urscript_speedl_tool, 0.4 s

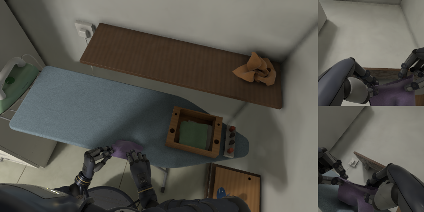R -58 876 230, -31 54 78, -13 -84 53, 4, tips 15 36 124, 24 55 126, 6 55 126, -10 41 66, -21 39 60. L -144 885 249, 77 7 63, 21 91 -36, 0, tips 15 -36 125, 24 -49 125, 7 -50 126, -10 -43 56, -22 -41 51. Base. Camera 1833, 6 88 47, 100 -7 0

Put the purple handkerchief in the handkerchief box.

speedl(in_tool([0.000, -0.004, 0.001, 0.00, 0.00, 0.00]), a=5) # right
rq_move(255) # right
set_thumb([0.000, 0.010, 0.001]) # right
set_index([-0.001, -0.013, -0.001]) # right
set_middle([0.000, -0.012, -0.001]) # right
set_ring([0.000, 0.000, 0.000]) # right
set_little([0.000, 0.000, 0.000]) # right
speedl(in_tool([0.000, 0.000, 0.000, 0.00, 0.00, 0.00]), a=5) # left
rq_move(255) # left
set_thumb([0.000, 0.000, 0.000]) # left
set_index([0.000, 0.000, 0.000]) # left
set_middle([0.000, 0.000, 0.000]) # left
set_ring([0.000, 0.000, 0.000]) # left
set_little([0.000, 0.000, 0.000]) # left
set_base([0.000, 0.000, 0.000])
